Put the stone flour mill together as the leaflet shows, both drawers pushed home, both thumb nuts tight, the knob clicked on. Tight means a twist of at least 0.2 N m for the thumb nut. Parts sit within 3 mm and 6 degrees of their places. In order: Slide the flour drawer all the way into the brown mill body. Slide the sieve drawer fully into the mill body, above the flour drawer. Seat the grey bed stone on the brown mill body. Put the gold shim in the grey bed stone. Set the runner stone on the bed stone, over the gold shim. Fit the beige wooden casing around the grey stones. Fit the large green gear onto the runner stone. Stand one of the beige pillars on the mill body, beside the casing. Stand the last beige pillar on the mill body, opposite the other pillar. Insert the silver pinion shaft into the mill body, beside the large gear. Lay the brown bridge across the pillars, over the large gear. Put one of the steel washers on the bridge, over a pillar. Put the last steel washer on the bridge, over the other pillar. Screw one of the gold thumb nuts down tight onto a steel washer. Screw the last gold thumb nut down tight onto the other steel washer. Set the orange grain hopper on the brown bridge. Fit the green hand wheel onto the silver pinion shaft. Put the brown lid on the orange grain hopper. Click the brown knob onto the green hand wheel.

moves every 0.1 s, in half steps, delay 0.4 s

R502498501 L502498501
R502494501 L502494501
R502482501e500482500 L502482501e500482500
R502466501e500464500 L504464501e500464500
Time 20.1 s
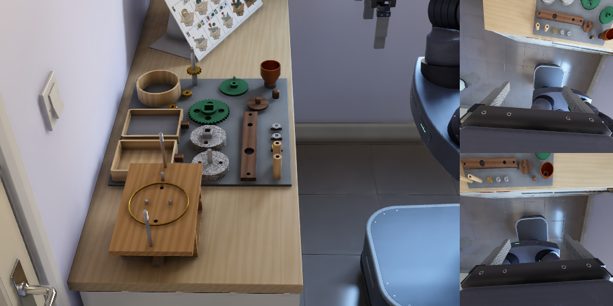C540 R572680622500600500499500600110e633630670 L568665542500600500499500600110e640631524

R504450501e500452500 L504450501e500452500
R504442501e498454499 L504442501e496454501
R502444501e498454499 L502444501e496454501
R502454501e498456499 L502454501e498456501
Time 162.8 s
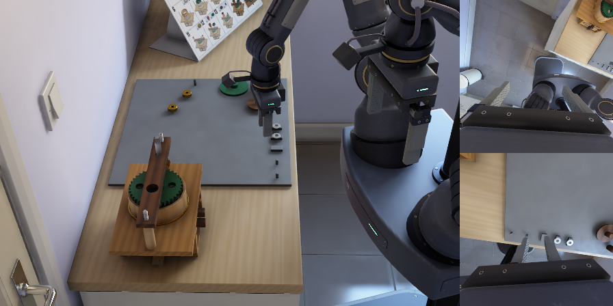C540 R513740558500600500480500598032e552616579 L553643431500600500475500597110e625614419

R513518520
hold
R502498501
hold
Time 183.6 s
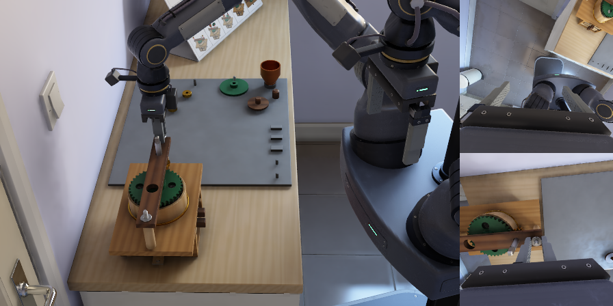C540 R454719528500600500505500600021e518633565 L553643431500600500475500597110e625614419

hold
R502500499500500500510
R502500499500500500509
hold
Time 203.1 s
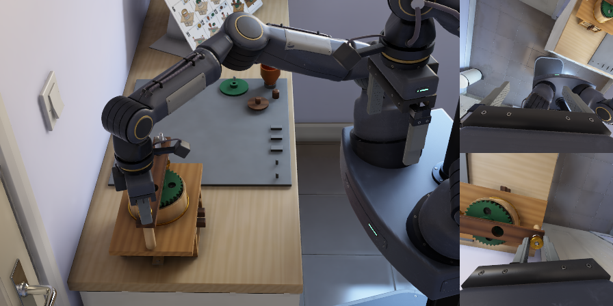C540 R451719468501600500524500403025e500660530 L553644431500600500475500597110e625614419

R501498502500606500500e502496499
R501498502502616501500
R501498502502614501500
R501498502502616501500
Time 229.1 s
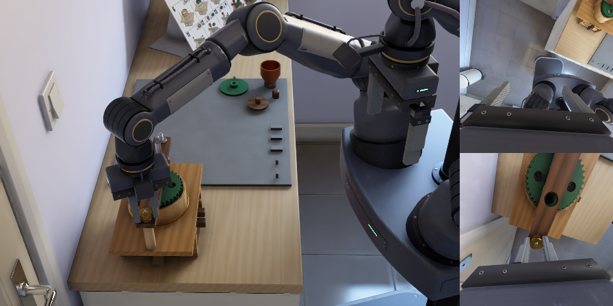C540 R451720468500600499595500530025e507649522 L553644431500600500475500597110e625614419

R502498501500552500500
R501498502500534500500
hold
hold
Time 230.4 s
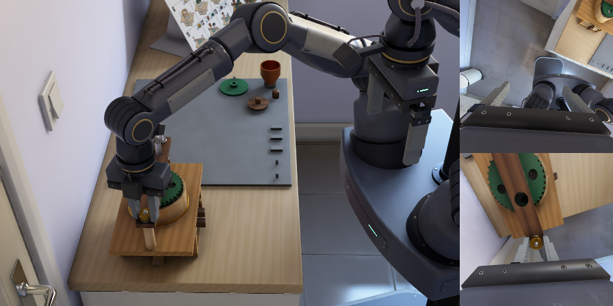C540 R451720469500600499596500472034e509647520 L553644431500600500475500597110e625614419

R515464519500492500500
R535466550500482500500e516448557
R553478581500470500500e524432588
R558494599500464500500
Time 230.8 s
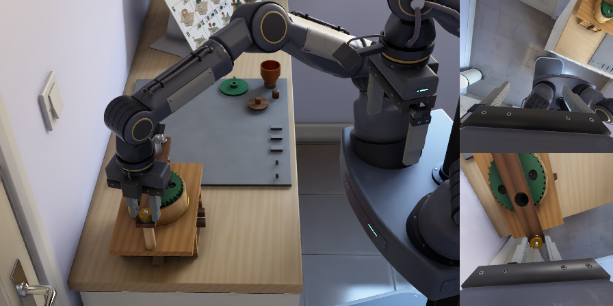C540 R451719469500600499596500472034e509647520 L553644431500600500475500597110e625614419

R554506604500460500503
R549514607501460498500
R545518609501460498500
R540520610501460498500
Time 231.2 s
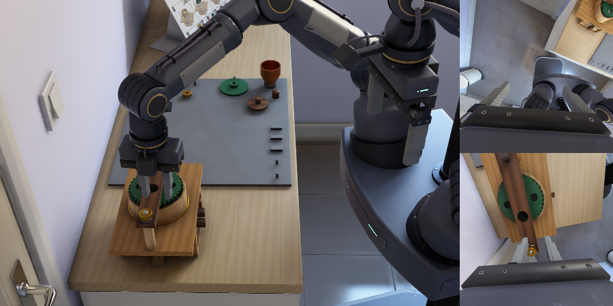C540 R457714477499600499599500483034e513638530 L553644431500600500475500597110e625614419

R536520609500460500500
R529522611500460500500
R526524616500458500500e531492572
R521526613500458500500
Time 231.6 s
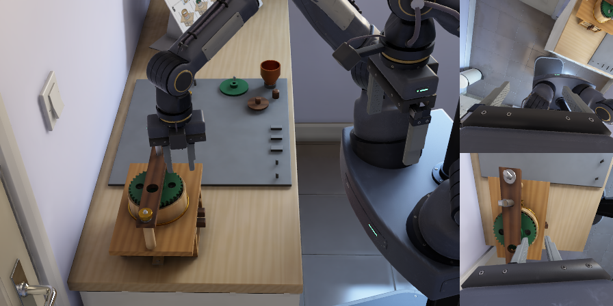C540 R468717501500600499599500516037e520628549 L553644431500600500475500597110e625614419

R516528613500460500500
R510526614502462501500
R506526612502464501500
R504528612501464498500
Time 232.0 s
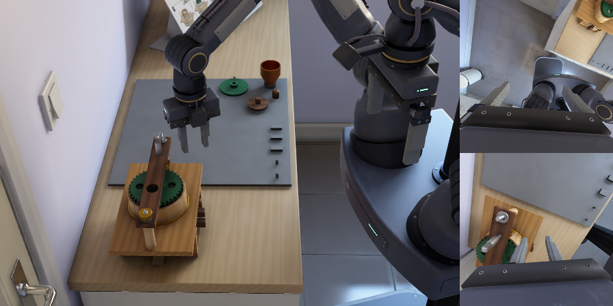C540 R474722524500600499590501543037e527624564 L553644431500600500475500597110e625614419

R500530613501466498500
R495530615500466500500
R490530612499466502500e503524545
R487530613502466501500e498530548
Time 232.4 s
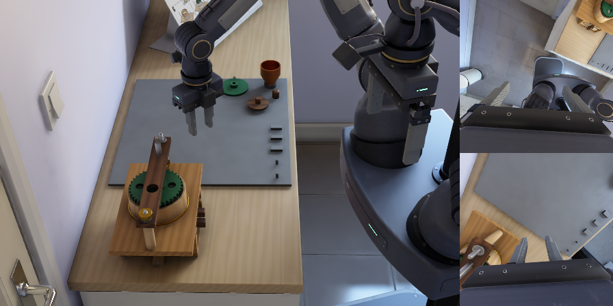C540 R475728547500600499576501565037e533624574 L553643431500600500475500597110e625614419

R484532610502466501500
R481532611500466500500
R478532608500466500500
R476532608502466501500
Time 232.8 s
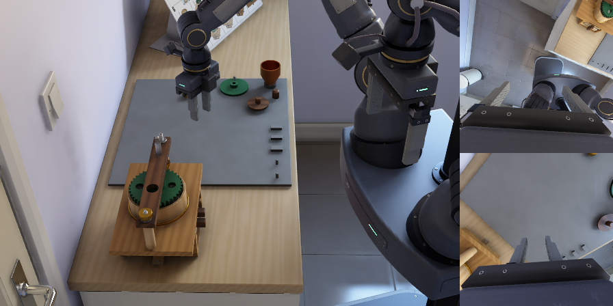C540 R473734571500600499558501582037e534627583 L553644431500600500475500597110e624614419

R474534609501466502500
R472534608501466502500
R473534603500466500500
R472536600500468500500
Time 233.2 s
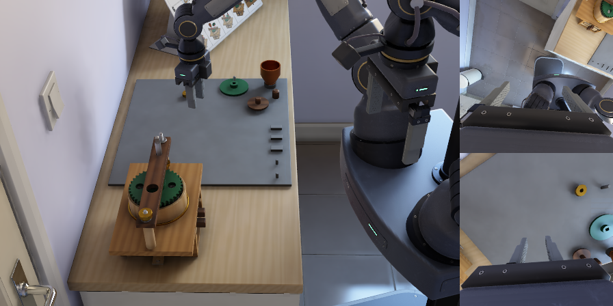C540 R470740590501600499539501592037e532635592 L553643432500600500475500597110e625614419

R479534590502474501500e485570535
R488526569501486502500
R496516543
R499504516
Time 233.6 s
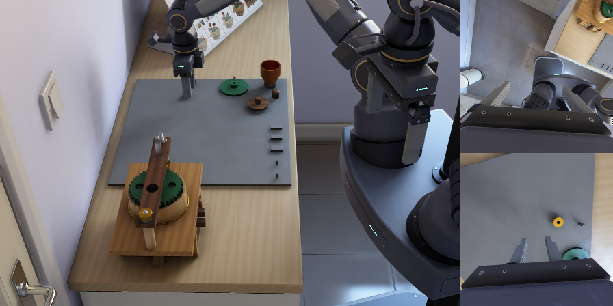C540 R463749615501600499513501599037e529647601 L553643432500600500475500597110e625614419

hold
hold
hold
hold
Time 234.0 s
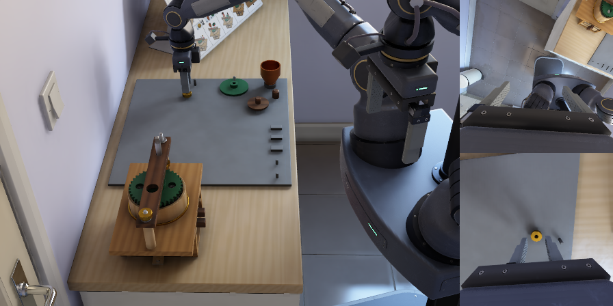C540 R460754628500600499505501600037e527659606 L553643432500600500475500597110e625614419

hold
R501496496
R502496494
hold
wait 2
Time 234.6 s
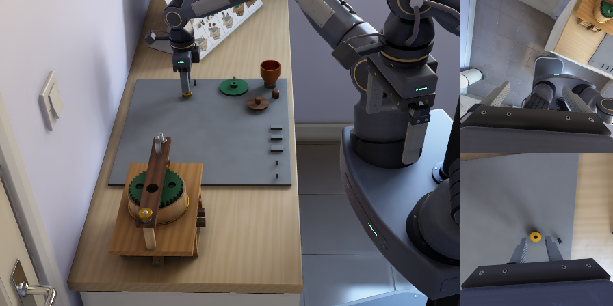C540 R460754628500600499505501600037e526659606 L553643432500600500475500597110e624614419

R502514499
R502530499
R502536499
R502526499
R502514499
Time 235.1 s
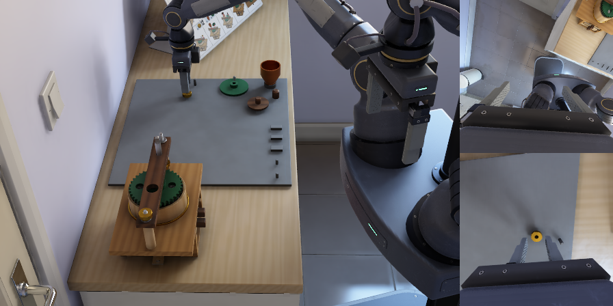C540 R460754627500600499505501600037e526659606 L553643432500600500475500597110e624614419

hold
hold
hold
R502496499500500500463
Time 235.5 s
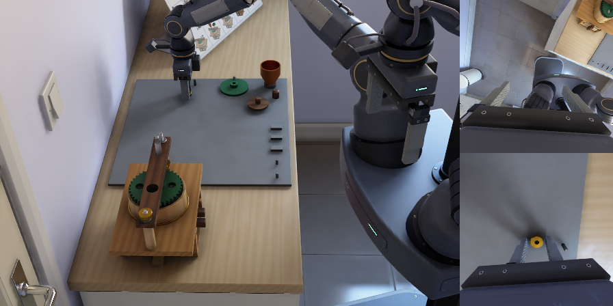C540 R460760627500600499505501600037e525662607 L553643432500600500475500597110e625614419

hold
hold
hold
hold
hold
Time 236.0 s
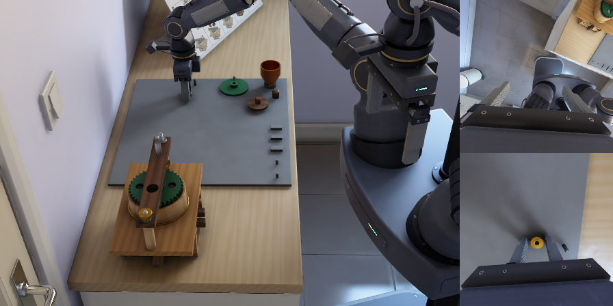C540 R460761627500600499505501600037e525663607 L553643432500600500475500597110e625614419

R502494501
R502486501
R501470490502492501500
R501454475502478501500
R500446458500462500500
R499448448498452499500
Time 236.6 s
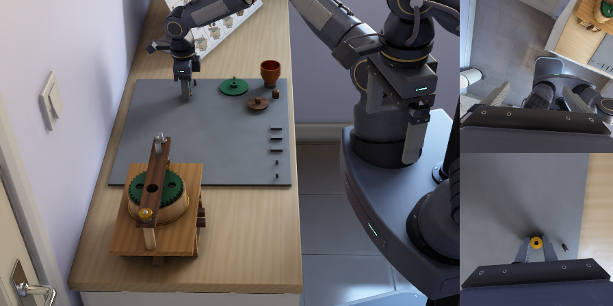C540 R460760627500600499505501600025e525663607 L553643432500600500475500597110e624614419

R499452439500446500500
R498454437500444500500
R498456437500446500500
R498458437500446500500
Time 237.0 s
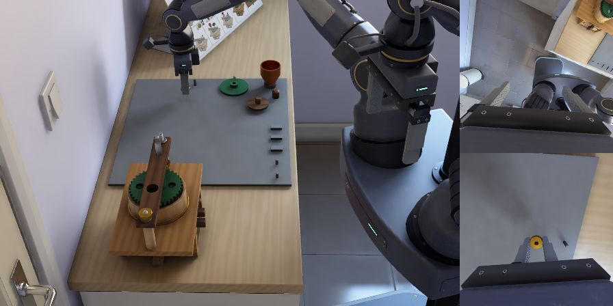C540 R460752622500600500487500599025e526657605 L553643432500600500475500597110e625614419

R498460437500446500500e507480490
R499460435500444500500e505484491
R499462433498444499500
R499462435500446500500
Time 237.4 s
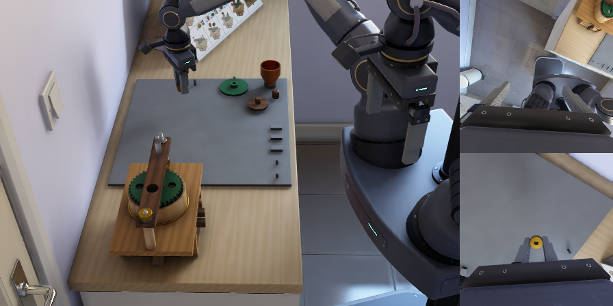C540 R459744611500600500454500589025e528650602 L553643432500600500475500597110e624614419

R499464435500446500500
R497464434500444500500
R499464435500444500500
R497464432500444500500
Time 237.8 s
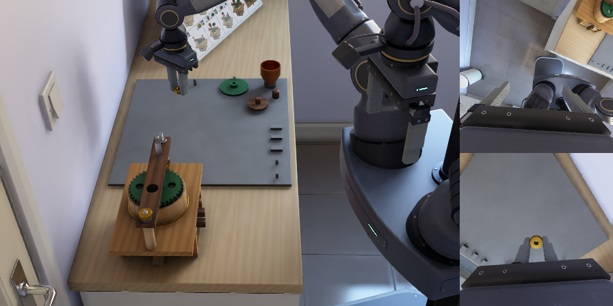C540 R458736596500600500420500560025e530645600 L553643432500600500475500597110e624614419

R499466435501446498500
R497468434498446499500
R497470439498446499500
R499470439500444500500e488500490
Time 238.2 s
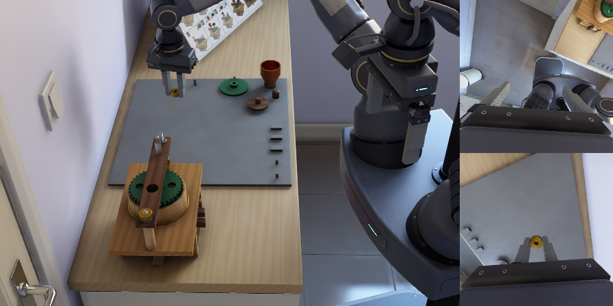C540 R458729583500600501403500525025e529642596 L553643432500600500475500597110e624614419

R499470439500446500500e486502490
R497470439500446500500e485502487
R497472439500446500500e484504485
R498472437500444500500
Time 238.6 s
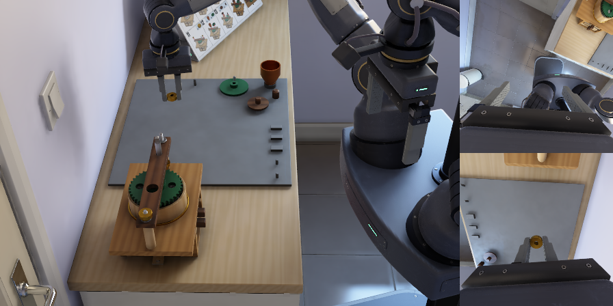C540 R457723571501600500400501491025e528640593 L553643432500600500475500597110e624614419

R500474437500446500500
R498472437500444500500
R497472439500446500500
R498474437498446499500
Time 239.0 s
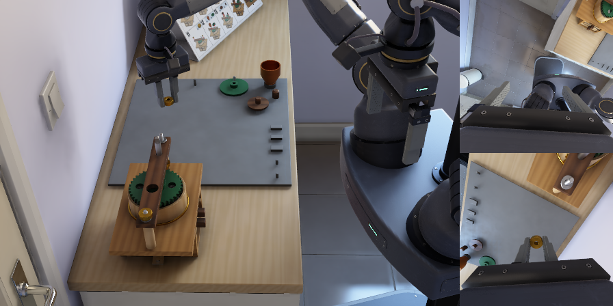C540 R456717557501600501414501449025e525641590 L553644432500600500475500597110e625614419

R498476437498446499500
R498478437500446500500
R499482441499450502500
R499490448499458502500
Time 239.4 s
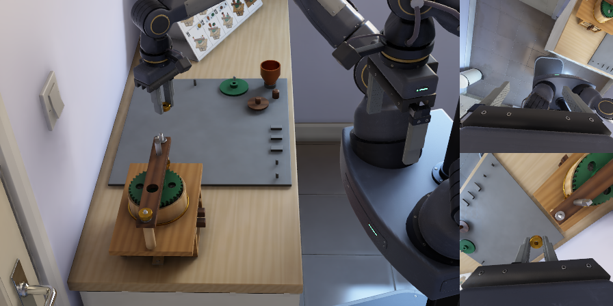C540 R455712544501600501440501420025e521641586 L553643432500600500475500597110e625614419

R501496463500472500500
R501500482500488500500
R501498496
hold
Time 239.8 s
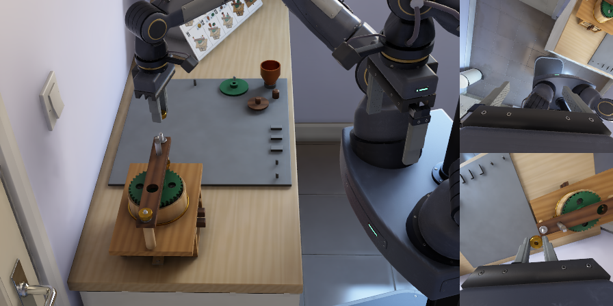C540 R454708532500600501473501404025e516643580 L553644431500600500475500597110e625614419

R502498501500500500500
R502500501
R502506501e495510503
R502508501
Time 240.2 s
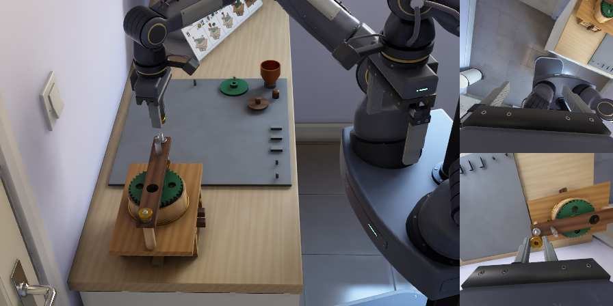C540 R454708528500600501482501402025e514644578 L553643431500600500475500597110e625614419

R502510501
R500508500
R502510501
R502510501
R502510501
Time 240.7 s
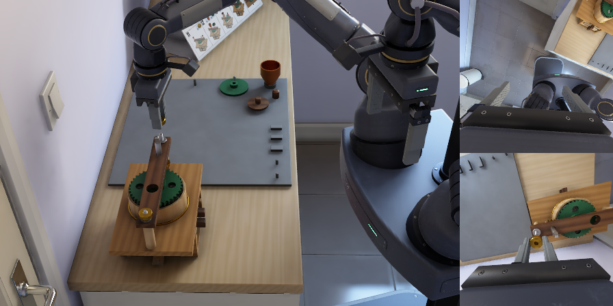C540 R454709528500600501482501402025e513645578 L553644431500600500475500597110e625614419

R502510501
R502510501
R502508499
R502506499
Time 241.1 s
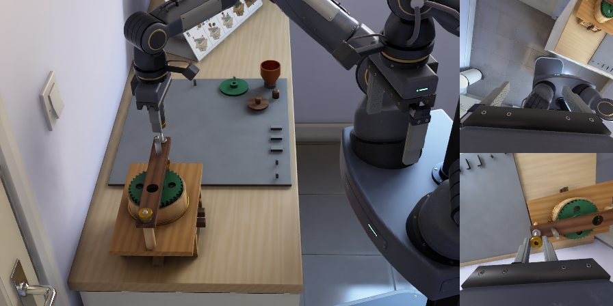C540 R454711528500600501482501402025e513646579 L553643431500600500475500597110e625614419

R502506501
R502506501
R502508501
R502508501
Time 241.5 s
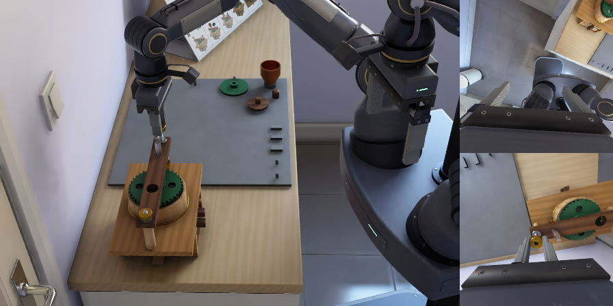C540 R454714528500600501482501402025e513647579 L553643431500600500475500597110e625614419

R502510501
R502510501
R502510499
R502508499
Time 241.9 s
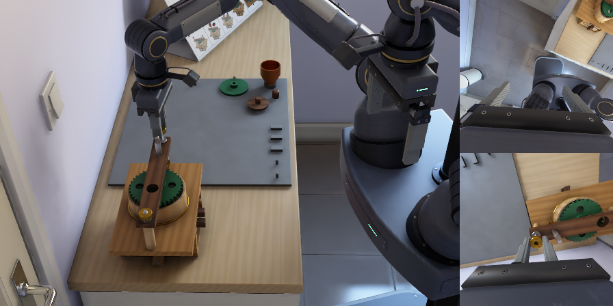C540 R454715528500600501482501402025e512647579 L553643431500600500475500597110e625614419

R502506499
hold
hold
R502500499500544500500
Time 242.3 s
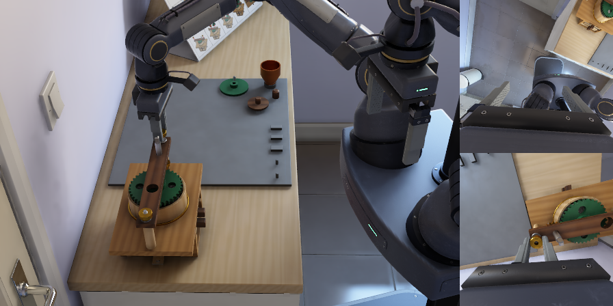C540 R454718528500600501482501402025e512648579 L553643431500600500475500597110e625614419

R502500499499588502500
R502500499499612502500e505486491
R501500498501610502500
R501500498499610502500
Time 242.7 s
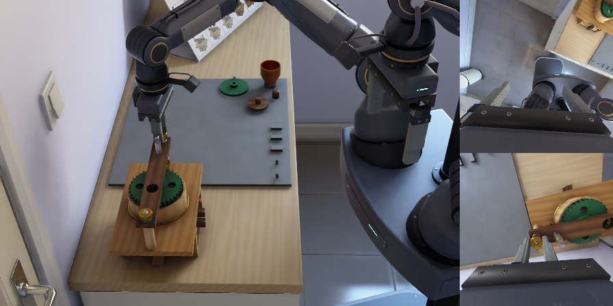C540 R454718528500600501482501402025e512648579 L553643432500600500475500597110e625614419

R501500498499612502500
R501500498499614502500
R501500498501610502500e504486487
R501500498501614502500
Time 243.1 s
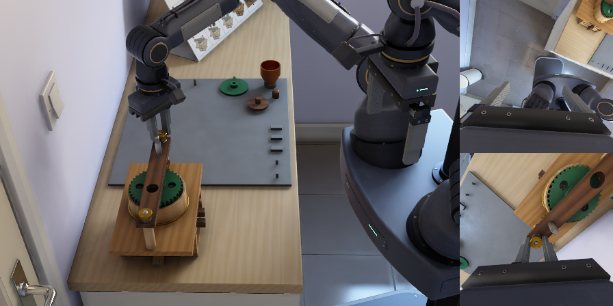C540 R454718528500600501430501429025e513645577 L553643431500600500475500597110e625614419

R501500498499612502500
R501500498499612504500
R501500498501612504500
R501500498501610502500
